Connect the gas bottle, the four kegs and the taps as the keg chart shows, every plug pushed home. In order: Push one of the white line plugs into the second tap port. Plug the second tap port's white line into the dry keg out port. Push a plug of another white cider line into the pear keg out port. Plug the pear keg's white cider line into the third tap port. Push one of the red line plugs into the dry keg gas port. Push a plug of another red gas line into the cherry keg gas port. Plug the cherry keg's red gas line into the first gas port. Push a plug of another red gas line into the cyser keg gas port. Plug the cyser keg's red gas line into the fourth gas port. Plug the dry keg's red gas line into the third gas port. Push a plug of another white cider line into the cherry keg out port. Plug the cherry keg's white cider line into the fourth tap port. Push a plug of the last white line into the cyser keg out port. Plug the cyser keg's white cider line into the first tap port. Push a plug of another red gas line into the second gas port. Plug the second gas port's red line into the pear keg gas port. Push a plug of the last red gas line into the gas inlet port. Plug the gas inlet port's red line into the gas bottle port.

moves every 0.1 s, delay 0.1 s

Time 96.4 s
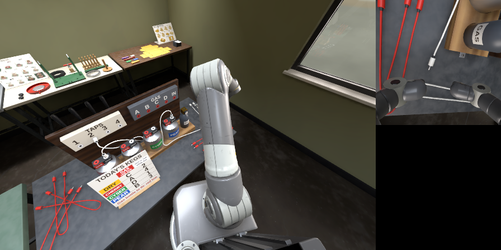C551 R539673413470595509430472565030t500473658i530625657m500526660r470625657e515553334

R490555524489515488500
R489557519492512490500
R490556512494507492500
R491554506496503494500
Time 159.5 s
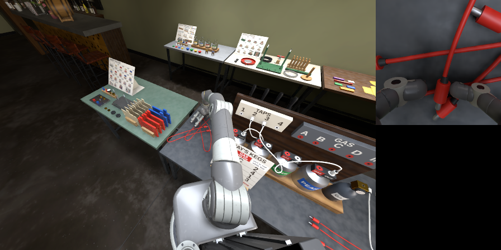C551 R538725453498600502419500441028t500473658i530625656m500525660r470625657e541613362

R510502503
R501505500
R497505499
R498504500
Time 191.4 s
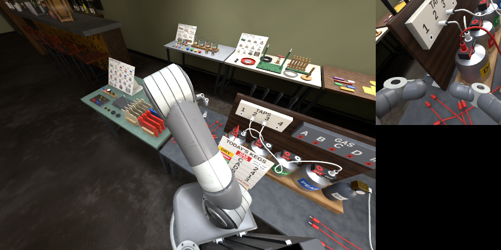C551 R530638393590543506483548414029t500473658i530625657m500525660r470625657e487547313

R505532517526518511500
R504530512525519511500
R503528508525519511500
R502527503524520510500
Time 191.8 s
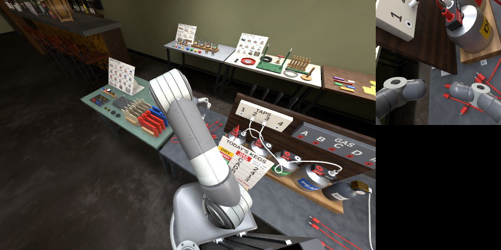C551 R532654400583555500451573453029t500473658i530625657m500525660r470625657e488556324

R502525499524521510500
R502524496523522510500
R503524494523523509500
R503524493522523508500
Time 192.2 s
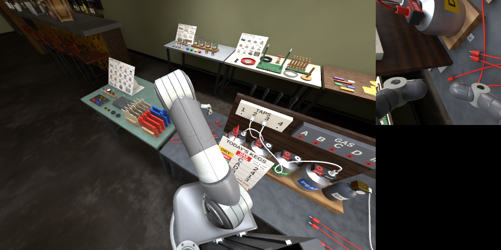C551 R533665400576565496435576494029t500473658i530625657m500525660r470625657e489557327

R503524493522523508500
R505525493522524507500
R506525494521525507500
R506526496521525507500
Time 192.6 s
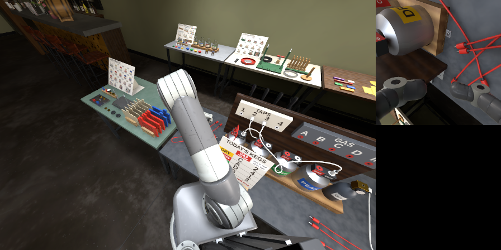C551 R534676397567574494435562543029t500473658i530625657m500525660r470625657e490558329

R508527497521525506500
R510529499520526505500
R511531501520526505500
R512533503520526505500
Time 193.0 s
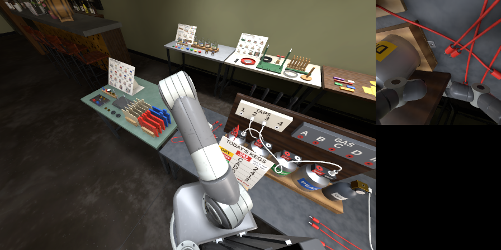C551 R537688396558581494457537582029t500473658i530625657m500525660r470625657e491561332

R513534504519526504500
R515534505518525503500
R515534506516522503500
R513529504512516502500
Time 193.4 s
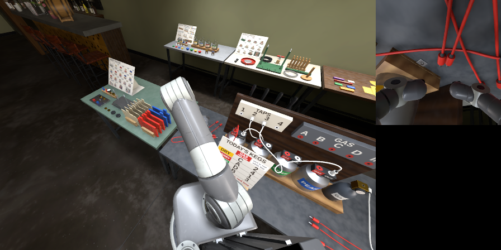C551 R543704398552585496493509599029t500473658i530625657m500525660r470625657e490570338

R510521501507510501500
R505511500503504500500
hold
R500500500
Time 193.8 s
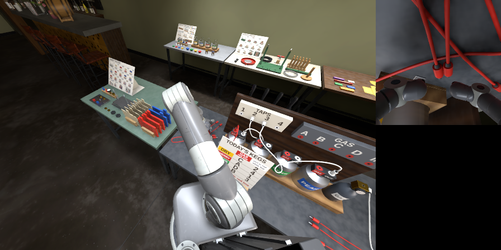C551 R547713399551586497511497599029t500473658i530625657m500525660r470625657e490577342

hold
R499499498500501500500
R493494487496507501500
R487488475492512502500
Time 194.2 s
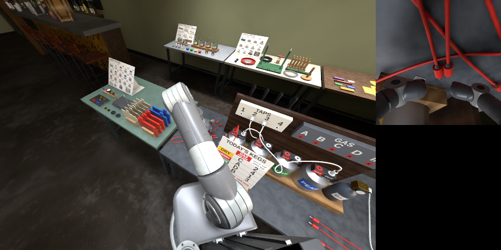C551 R546712396550586493515499599029t500473658i530625657m500525660r470625657e490576342

R485487470490515502500
R485490469489516501500
R485494469488516501500
R485497469488516502500
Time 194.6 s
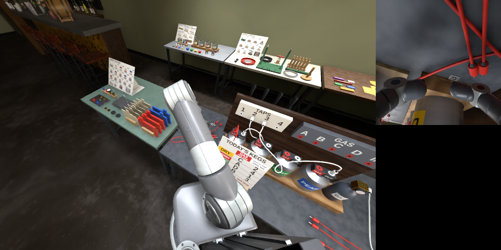C551 R540708384545585473534512593029t500473658i530625657m500525660r470625657e491574341

R485500469489516502500
R486503471490515501500
R491510482493510501500
R497515494
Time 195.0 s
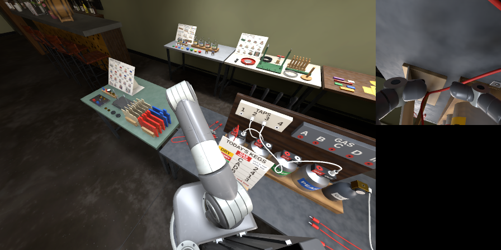C551 R533709371534580451553526580029t500473658i530625657m500525660r470625657e493577345

R500514499
R501510500
R506505500
R512503499
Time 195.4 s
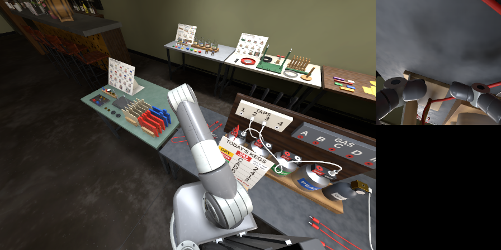C551 R533714371534580451554527580029t500473658i530625656m500525660r470625657e494580346

R510502491
R505501481
R501500476i500498502
R501498478i500498502
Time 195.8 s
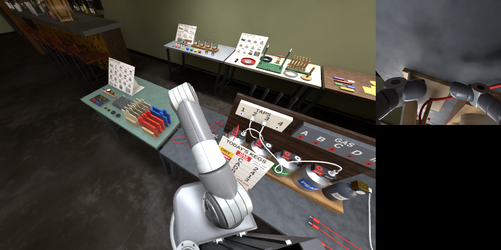C551 R537714364534580451554527580029t500473658i530626656m500525660r470625657e494578345

R501490489i500497502
R501483501500499500500
R504485514504493499500i500499500
R509492522508487499500i500502499
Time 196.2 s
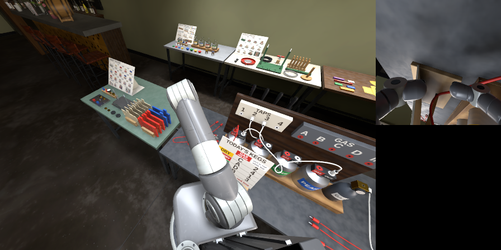C551 R537710363535581452552526581029t500473658i530623658m500525660r470625657e494574343

R511498526510484499500
R512501526510484499500
R511504527510484498500
R511507526511484498500
